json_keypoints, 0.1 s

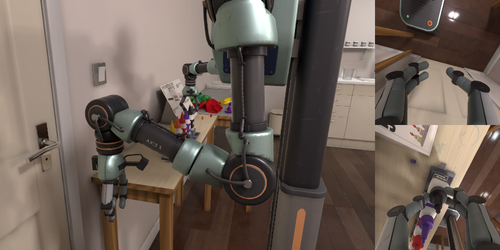R 382 -724 144, 0 0 -100, -92 -39 0, 25, tips 0 -22 145, 12 20 146, -12 20 146. L 328 253 135, 0 0 -100, -22 98 0, 34, tips 0 26 145, 12 -25 146, -12 -25 146. Base. Camera 29 759 513, 23 -93 -28, -97 -24 2
{"right": {"points": [382.6, -724.2, 263.9, 402.9, -715.5, 143.8, 361.7, -732.7, 143.9], "thumb": [0.0, -22.0, 144.9], "index": [11.5, 19.5, 145.9], "middle": [-11.5, 20.0, 146.2]}, "left": {"points": [328.4, 252.5, 255.1, 322.0, 278.8, 135.2, 333.7, 226.4, 135.1], "thumb": [0.0, 25.8, 145.4], "index": [11.5, -24.9, 146.4], "middle": [-11.5, -25.2, 146.4]}, "base": [0.0, 0.0, 0.000]}

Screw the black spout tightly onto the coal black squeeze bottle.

{"right": {"points": [383.0, -724.7, 263.3, 397.5, -723.7, 143.3, 367.9, -725.1, 143.3], "thumb": [0.0, 6.5, 132.4], "index": [11.5, -3.0, 136.4], "middle": [-11.5, -3.3, 136.4]}, "left": {"points": [328.6, 252.5, 255.1, 322.1, 279.0, 135.1, 334.1, 226.0, 135.0], "thumb": [0.0, 26.4, 145.3], "index": [11.5, -25.0, 146.3], "middle": [-11.5, -25.6, 146.2]}, "base": [0.0, -0.1, 0.000]}
